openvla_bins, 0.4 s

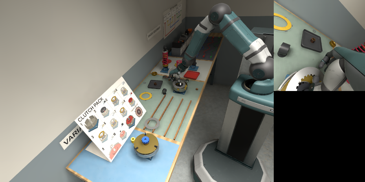R 298 -69 1320, 16 82 54, -61 -35 71, 15, tips 17 23 108, 19 63 107, 7 44 69. Base. Camera 809, -13 -80 -59

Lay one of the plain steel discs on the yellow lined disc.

128 127 127 114 136 121 36 129 131 128 128 129 128 128 128 132 128 128 128
